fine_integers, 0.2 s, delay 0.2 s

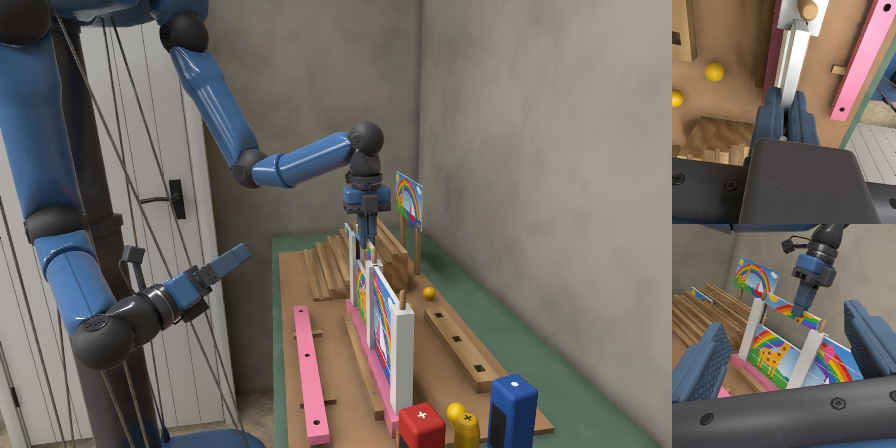R 383 -159 309, 32 93 19, 79 -37 49, 94. L 560 118 263, 0 0 -100, -90 -44 0, 8. Base. Camera 785 -752 581, -31 91 -29, 95 31 -3
38337,-15872,30892,-10854,-13201,-19478,9393,56026,11814,26346,26698,-16556,71,785,0,0,0

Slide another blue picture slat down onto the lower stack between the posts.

38317,-15888,30896,-10851,-13200,-19480,9393,55993,11892,24861,26699,-16565,75,0,-7,13,3
